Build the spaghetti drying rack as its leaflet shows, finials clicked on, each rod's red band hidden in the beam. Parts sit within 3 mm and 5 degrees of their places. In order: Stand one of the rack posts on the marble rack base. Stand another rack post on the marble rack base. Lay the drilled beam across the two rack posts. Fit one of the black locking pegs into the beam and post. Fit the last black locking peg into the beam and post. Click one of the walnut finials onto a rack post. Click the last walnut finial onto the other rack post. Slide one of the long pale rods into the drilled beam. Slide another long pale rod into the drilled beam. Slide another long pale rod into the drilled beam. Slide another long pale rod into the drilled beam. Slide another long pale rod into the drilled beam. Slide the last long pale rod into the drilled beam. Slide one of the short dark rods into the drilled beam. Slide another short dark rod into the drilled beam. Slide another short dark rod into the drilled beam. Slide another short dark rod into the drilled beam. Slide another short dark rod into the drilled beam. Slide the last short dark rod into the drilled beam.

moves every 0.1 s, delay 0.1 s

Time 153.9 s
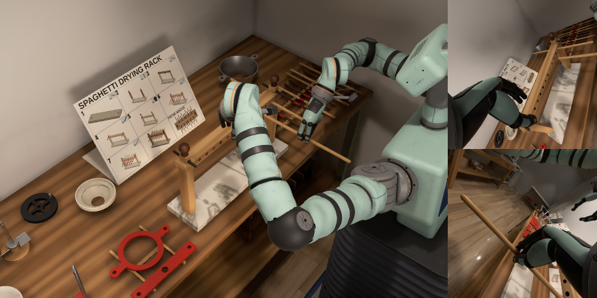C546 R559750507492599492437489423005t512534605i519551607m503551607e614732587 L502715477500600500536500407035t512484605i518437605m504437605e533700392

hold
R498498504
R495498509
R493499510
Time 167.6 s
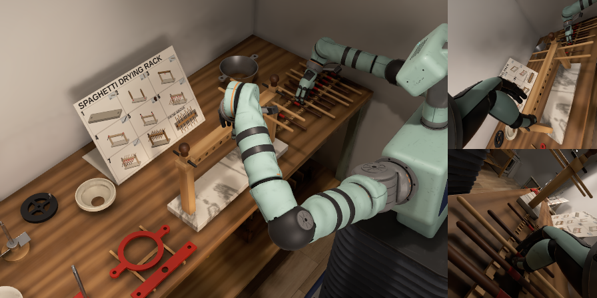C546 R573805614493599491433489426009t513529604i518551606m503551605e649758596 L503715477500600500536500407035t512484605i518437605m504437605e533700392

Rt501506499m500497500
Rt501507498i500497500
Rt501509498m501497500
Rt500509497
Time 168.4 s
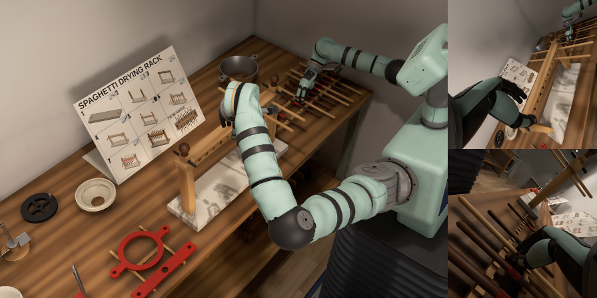C546 R573805615493599492433489426006t512532605i518550607m504550607e649758596 L503715477500600500536500407035t512484605i518437605m504437605e533700392

R501489499
R501479499
R499469495
R498462490
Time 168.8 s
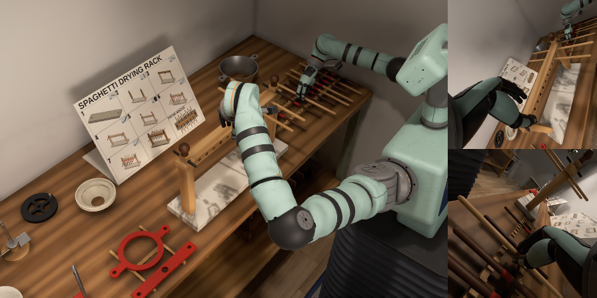C546 R573797614493599492433489426006t512533605i518550607m504551607e651755598 L503715477500600500536500407035t512484605i518437605m504437605e533700392

R496457484500499500500
R494455479
R493455476
R493456473
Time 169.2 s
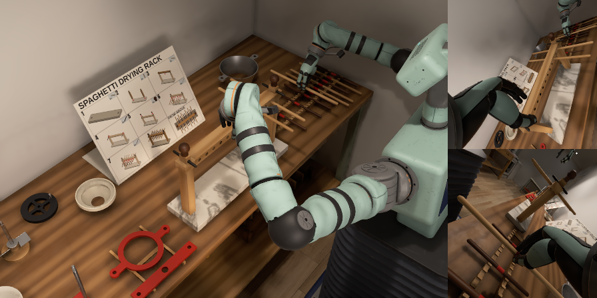C546 R570779605493599492434490426006t512533605i518550607m504551607e653748601 L503715477500600500536500407035t512484605i518437605m504437605e533700392

R493456471500499501500
R493457469
R493458468
R494460467
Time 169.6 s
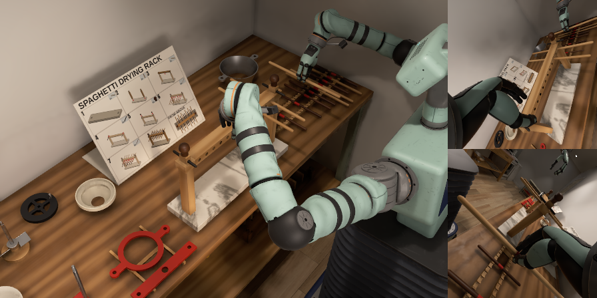C546 R567760592493599493435490425006t512533605i518550607m504551607e652741603 L503715477500600500536500407035t512484605i518437605m504437605e533700392

R495461466499499500500
R496462464
R497463463
R498464462
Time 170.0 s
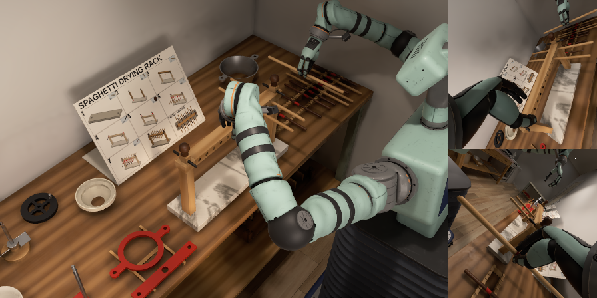C546 R565744576493599493435490425006t512533605i518550607m504551607e648732603 L503715477500600500536500407035t512484605i518437605m504437605e533700392

R499466460500499501500
R499468459
R499471457
R499475456
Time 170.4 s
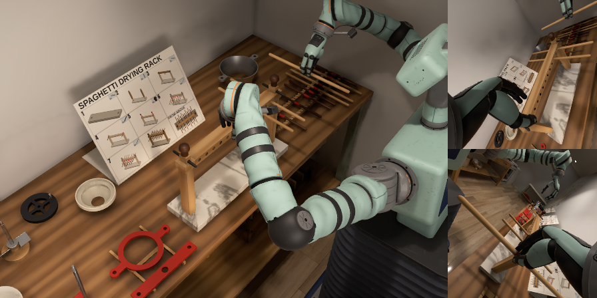C546 R564731558492599493436490424006t512533605i518550607m504551607e641723602 L503715477500600500536500407035t512484605i518437605m504437605e533700392

R499479456499499500500
R499484457
R499490458
R498495459500499501500
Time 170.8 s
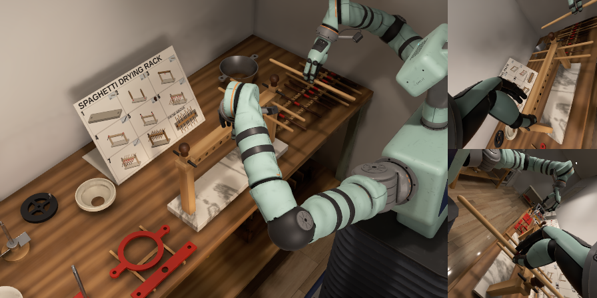C546 R563724539493600493436490424005t512533605i518550607m504551607e632717598 L502715477500600500536500407035t512484605i518437605m504437605e533700392

R497500460
R496505461
R494511461
R493516460
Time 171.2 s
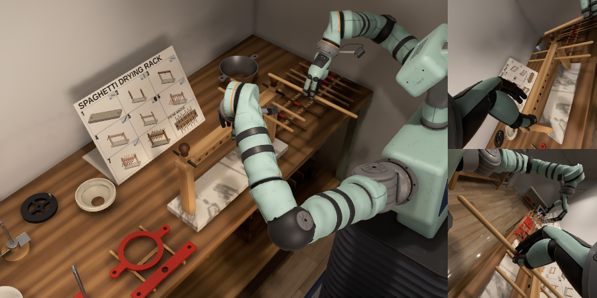C546 R561727522492600493437490423005t512533605i518550607m504551607e622715593 L502715477500600500536500407035t512484605i518437605m504437605e533700392

R491522460
R489527461e472518480
R488529464
R488530468
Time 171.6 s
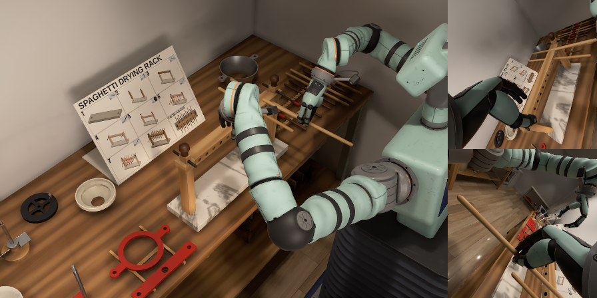C546 R556738504493600493437490423005t512533605i518550607m504551607e610720584 L502715477500600500536500407035t512484605i518437605m504437605e533700392

R489527475
R490522482
R492515490
R494509496
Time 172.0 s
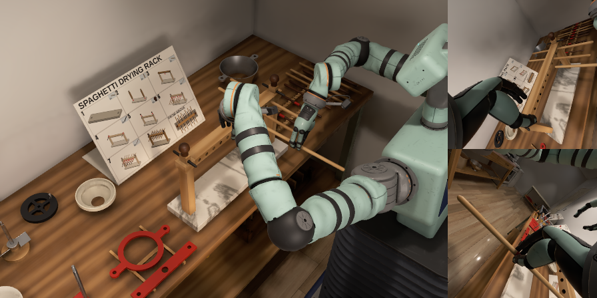C546 R551748496493599493437490423005t512533605i518550607m504551607e604726578 L502715477500600500536500407035t512484605i518437605m504437605e533700392

R497504498
hold
hold
hold
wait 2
